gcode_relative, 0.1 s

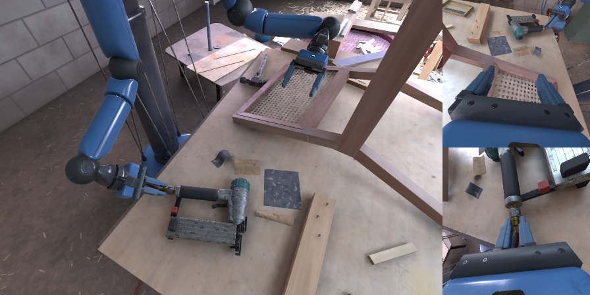R 281 -398 39, 53 45 -72, 34 -89 -31, 16. L 541 79 190, -9 -82 -57, -99 11 0, 88. Camera 629 -611 647, -33 56 -76, 88 47 -3

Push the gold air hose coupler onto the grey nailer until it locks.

T1 G91 G1 X0.7 Y0.4 Z0.0 A0.0 B0.0 C0.0 S0.0
